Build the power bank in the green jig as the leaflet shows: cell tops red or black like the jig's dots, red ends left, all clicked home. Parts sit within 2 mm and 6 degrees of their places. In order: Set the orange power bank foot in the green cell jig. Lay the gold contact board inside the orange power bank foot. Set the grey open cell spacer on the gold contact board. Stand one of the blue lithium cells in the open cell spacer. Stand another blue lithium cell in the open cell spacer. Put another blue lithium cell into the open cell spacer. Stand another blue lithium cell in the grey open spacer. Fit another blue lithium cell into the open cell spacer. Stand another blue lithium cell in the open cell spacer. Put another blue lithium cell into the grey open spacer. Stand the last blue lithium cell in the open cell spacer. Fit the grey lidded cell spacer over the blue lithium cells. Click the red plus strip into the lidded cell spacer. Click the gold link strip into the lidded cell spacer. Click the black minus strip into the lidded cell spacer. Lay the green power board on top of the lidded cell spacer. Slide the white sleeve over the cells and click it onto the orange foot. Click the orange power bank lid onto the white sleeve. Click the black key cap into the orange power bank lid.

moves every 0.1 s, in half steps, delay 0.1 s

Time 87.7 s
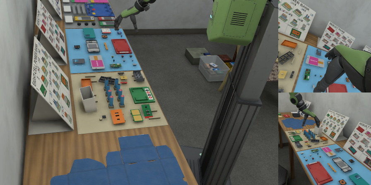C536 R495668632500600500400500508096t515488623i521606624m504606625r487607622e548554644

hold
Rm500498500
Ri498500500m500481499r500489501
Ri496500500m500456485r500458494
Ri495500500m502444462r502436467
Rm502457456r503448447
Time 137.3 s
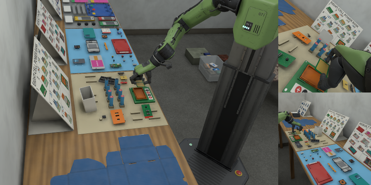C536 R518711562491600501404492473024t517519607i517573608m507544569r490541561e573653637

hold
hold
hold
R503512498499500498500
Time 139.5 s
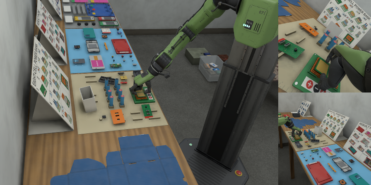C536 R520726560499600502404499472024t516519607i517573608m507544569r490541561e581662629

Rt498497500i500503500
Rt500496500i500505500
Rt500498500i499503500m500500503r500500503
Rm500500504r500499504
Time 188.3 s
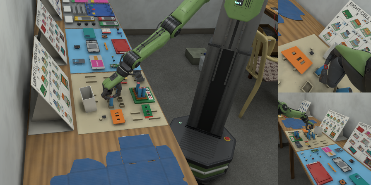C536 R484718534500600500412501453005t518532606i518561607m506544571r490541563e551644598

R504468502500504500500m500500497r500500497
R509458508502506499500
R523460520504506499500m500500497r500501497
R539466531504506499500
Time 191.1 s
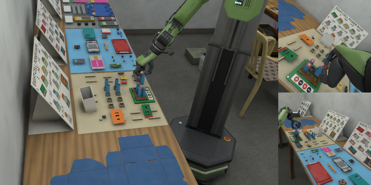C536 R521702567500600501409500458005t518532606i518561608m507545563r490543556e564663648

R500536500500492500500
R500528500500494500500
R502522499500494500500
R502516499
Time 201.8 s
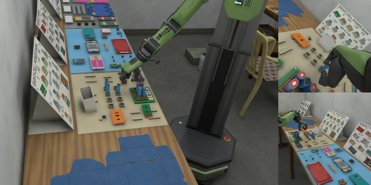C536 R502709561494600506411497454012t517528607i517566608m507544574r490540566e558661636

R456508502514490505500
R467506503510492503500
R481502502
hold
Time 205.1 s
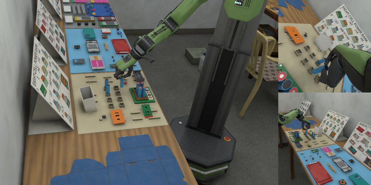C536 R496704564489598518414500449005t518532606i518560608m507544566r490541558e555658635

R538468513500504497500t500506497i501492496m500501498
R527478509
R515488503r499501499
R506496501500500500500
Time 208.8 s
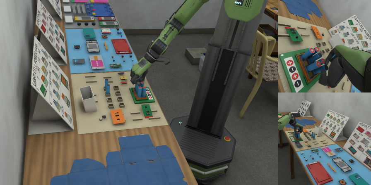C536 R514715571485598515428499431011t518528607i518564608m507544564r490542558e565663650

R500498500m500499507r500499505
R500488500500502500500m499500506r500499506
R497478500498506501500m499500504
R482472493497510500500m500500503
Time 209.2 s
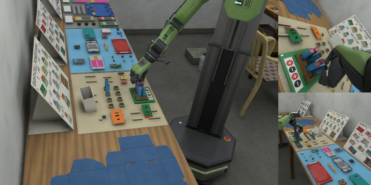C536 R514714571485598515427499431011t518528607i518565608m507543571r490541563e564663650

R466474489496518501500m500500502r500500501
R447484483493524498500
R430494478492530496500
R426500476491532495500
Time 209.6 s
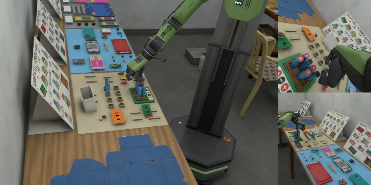C536 R508709568487598513419497441011t518528607i518566608m506543574r490540565e560661646

R427504478491532495500
R428504480491532495500
R428504482491532495500
R435504485491528495500
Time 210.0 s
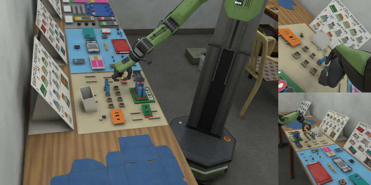C536 R492710563494599509407498463011t518528607i518566608m506543574r490540566e554658633

R443504486489524496500
R454502490490520497500
R468500495493514498500
R483500498
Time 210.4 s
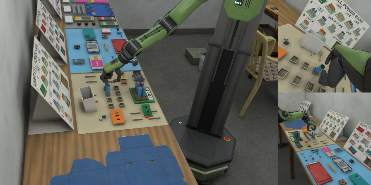C536 R479711559500600502402500481011t518528607i518566608m506543574r490540566e549653622

R496500501498502501500
hold
R500498503500500500500
R500500500
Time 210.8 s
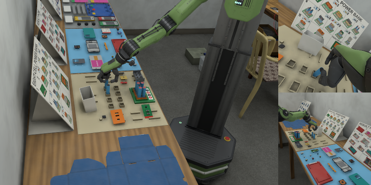C536 R477711559500600500401500484011t518528607i518566608m506543574r490540566e549652620

R500510500500498500500
R502520499500494500500
R503524500500494500500
R502522499500496500500
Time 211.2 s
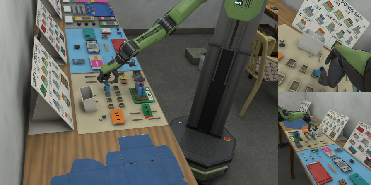C536 R477713559500600500402500483011t518528607i518566608m506543574r490540566e549652619

R500518500500496500500
R500512500
R500506500500498500500
hold
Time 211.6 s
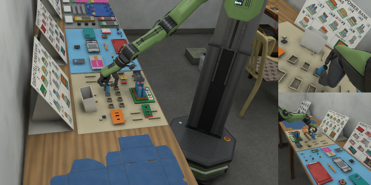C536 R477717559500600500402500480011t518528607i518566608m506543574r490540566e549652618

hold
Rt500504500i501495500
Rt500505500
Ri501494500
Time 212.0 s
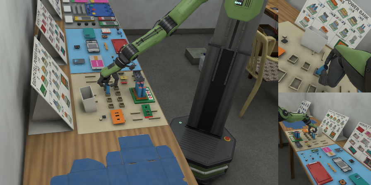C536 R477718559500600500402500479008t518530607i518563608m506543574r490540566e549652618

Rt500501499i500499499
Ri500497498
Rt500503497i500495496m500500497r500500497
R500498500t500506497i501493496
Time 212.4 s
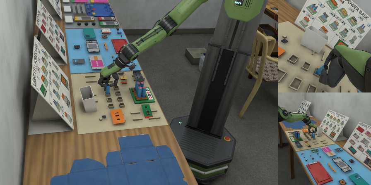C536 R477718559500600500402500479006t518531606i518561608m506543574r490540566e549652618

R500486500500502500500i501494497m500500497r500500497
R503474500500504500500t500506498i501493498m500500497r500500497
R511462501500504500500m500500497
R524456502503502500500m500500497r500500497
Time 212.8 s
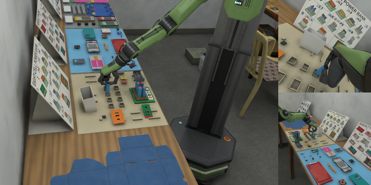C536 R478714559500600500402500481005t518532606i518561608m506543570r490540561e549652619

R550454502503498500500t501506497m500500497r500500497
R574456504503492500500
R588460505501490502500m500500497r500501498
R593464506500488500500
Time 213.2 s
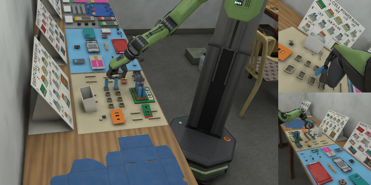C536 R490704560498600502402499478005t518532606i518561608m506543566r490540558e552656627

R589470504499488498500
R581474503498490497500i501493496m500501498r500501499
R566480500499492496500
R547486499499494496500
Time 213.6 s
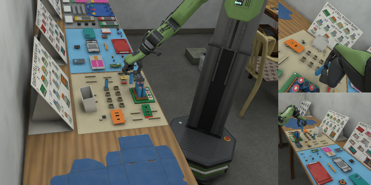C536 R508697561499600500404499471005t518532606i518561608m506544564r490542557e557660637

R527494499m500501499r499501499
hold
hold
hold
hold
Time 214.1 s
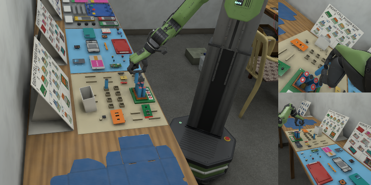C536 R512696561500600500405500469006t518532606i518561608m506545562r489543556e559661638

hold
R523498500498490501500
R542498502500480503500
R545500503500480503500
R537502502500486500500
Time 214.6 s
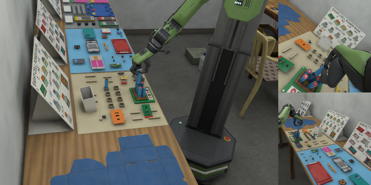C536 R517696561499600500407499462006t518532606i518561608m506545562r489543556e561662641

R524506499500490500500
R513514497500492500500
R504526499500494500500
R503536500499494498500
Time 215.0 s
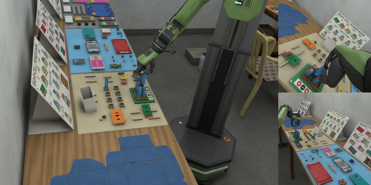C536 R522697561499600500411499454006t518532606i518561608m506545562r489543556e565664643

R503540500500492500500
R500542500500492500500
R500538500500494500500
R500530500500494500500
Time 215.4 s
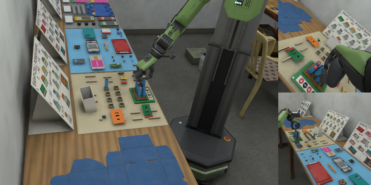C536 R523706561499600500414499449006t518532606i518561608m506545562r489543556e567665645

R500520500
R500514500500498500500
R500510500500498500500
R500508500500498500500
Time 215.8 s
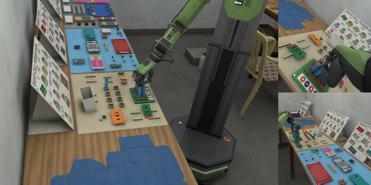C536 R523711561499600500415499447006t518532606i518561608m506545562r489543556e568666645

hold
R500502500
hold
hold
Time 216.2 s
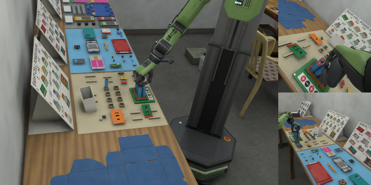C536 R523712561499600500416499446006t518532606i518561608m506545562r489543556e569666645

Rt500504498i501494497
Rt500501499i500498499
Rt500499500i500501500
Rt500497500i500502500
Rt500496502i500503500
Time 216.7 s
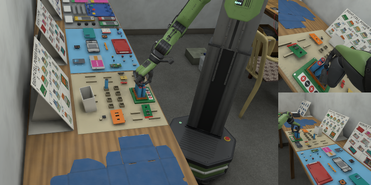C536 R523712561499600500416499446007t518531606i518562608m506545562r489543556e569666645

Rt500497501
Rt500499500i500503500m500499503r500499502
Ri500501500m500499506r500499505
R501498502
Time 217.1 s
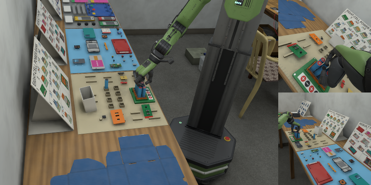C536 R523712561499600500416499446012t518528607i518565608m506545564r489542557e569666645

R501488502500502500500m500500506r501499505
R498478501500504500500m500500506r501499505
R481474502501510502500t499500500r501499505
R459478506501516502500t499499500i499501500m500500503r500499503
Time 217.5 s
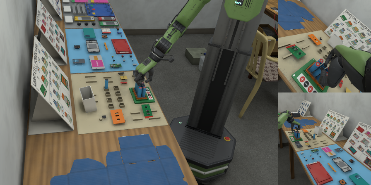C536 R522709562499600500415499448011t518528607i518565608m506544572r490541564e568665645

R433488512501524502500
R413498515501528502500
R407506517503532500500
R405506518503532500500
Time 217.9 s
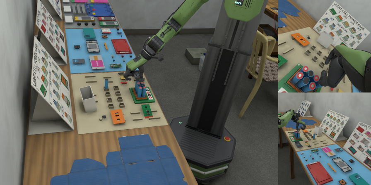C536 R507707564498600501406498465012t517528607i517566608m506544574r490540566e560662642

R406506520503532500500
R409508520500532500500
R412508520497530500500
R422508517497528500500
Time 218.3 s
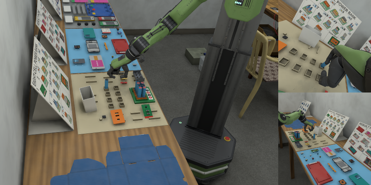C536 R486709568499600503401499489012t517527607i517566608m506544574r490540566e552657634

R438506515497522500500
R457504513497514500500
R479500509498508501500
R494498505498502501500
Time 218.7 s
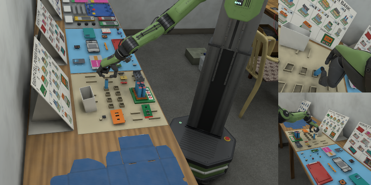C536 R475711571501600500400501503013t517527607i517566608m506544574r490540566e547652627

R500498503
hold
hold
hold
R500512500500496500500
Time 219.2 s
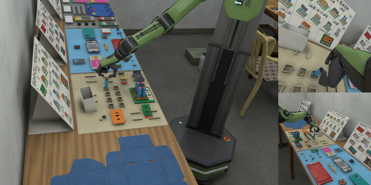C536 R474711571500600500400500503012t517527607i517566608m506544574r490540566e547652627

R500522500500494500500
R502526499500492500500
R500522497500492500500
R500518500
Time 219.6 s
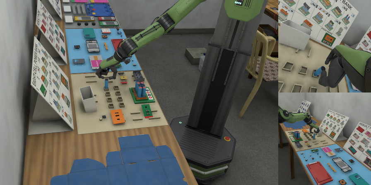C536 R474715571500600500400500499012t517527607i517566608m506544574r490540566e547652626

R500512500500496500500
hold
hold
Rt501505500i501495500
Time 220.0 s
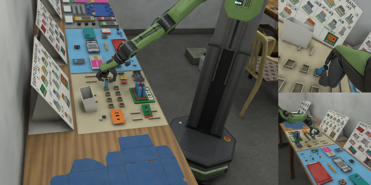C536 R474718571500600500400500496012t517527607i517566608m506544574r490540566e548652626

Ri501494500
Rt500505500
Ri501494500
Rt499500499i500497498
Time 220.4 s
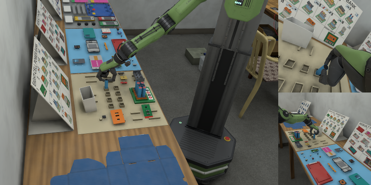C536 R474718571500600500400500496006t518531607i518562609m506544574r490540566e548652626

Rt501502497i501495496m500500498r500501498
Rt501506496i501494495m500500497r500500497
R500488500500504500500i501495497m500500497
R503474500500508500500t500506497i501493497m500500497r500500497
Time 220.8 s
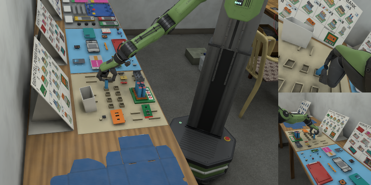C536 R474717571500600500400500497006t518532606i518561608m506544571r490540563e548652626

R510462500501506502500t500506498i501492497m500500497r500500497
R526454500503504500500m500500497
R553452500503498500500m500500497r500500497
R577456501503492500500
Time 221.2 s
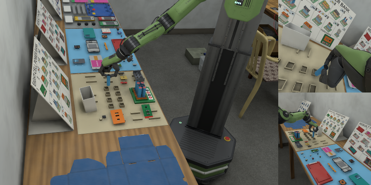C536 R478709571499600501400499501005t518532606i518560608m506544568r490540560e548653629

R590460501501490502500m500500497r500501497
R592462502500490500500
R590468501499490498500
R581474500498490497500m500501498r500501499
